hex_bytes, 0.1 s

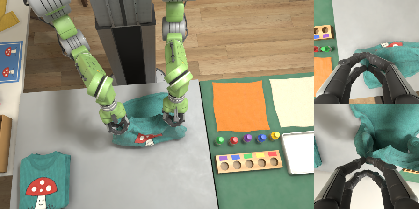R -147 979 228, 14 93 -33, 92 0 39, 0, tips 18 -8 147, 18 7 148, -18 4 147, -18 -5 147. L 68 979 259, -2 94 -33, -100 0 5, 0, tips 18 3 147, 18 -6 149, -18 -6 147, -18 9 148. Base. Camera 1179, 0 95 32, 100 0 0

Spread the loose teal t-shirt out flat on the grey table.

78E7E57A48157DF868FFF8008008008008008008008008008008008008827F77A68168357D1FFF800800800800800800800800800800800800800800800
